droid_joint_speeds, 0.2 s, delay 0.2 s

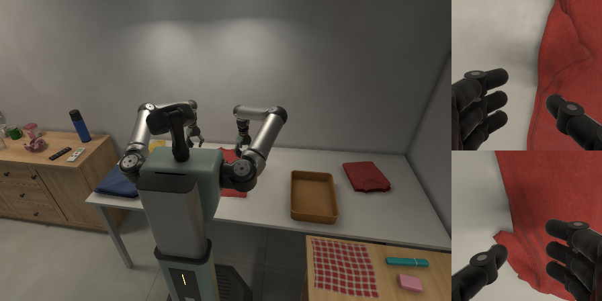R joints 111 25 -119 87 -71 20 62, 594 -172 130, 0 0 -100, 3 100 0, 35, tips 0 -27 145, 23 26 146, 0 26 146, -23 25 147. L joints 109 15 -124 66 -70 29 -126, 657 161 134, 0 -1 -100, 5 -100 1, 36, tips 0 27 145, 23 -26 146, 0 -26 146, -23 -25 146. Torso joints 676. Base. Camera -712 -354 1108, 79 18 -58, 18 -98 -7

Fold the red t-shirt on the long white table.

[-0.07, -0.14, 0.24, 0.41, -0.04, -0.16, 0.57, 0.72, 0.000, 0.000, 0.000, 0.000, 0.000, 0.000, 0.000, 0.000, 0.000, 0.000, 0.000, 0.000, -0.07, -0.12, 0.03, -0.17, -0.04, 0.01, 0.20, 0.72, 0.000, 0.000, 0.000, 0.000, 0.000, 0.000, 0.000, 0.000, 0.000, 0.000, 0.000, 0.000, 0.000, 0.000, 0.000, 0.00]
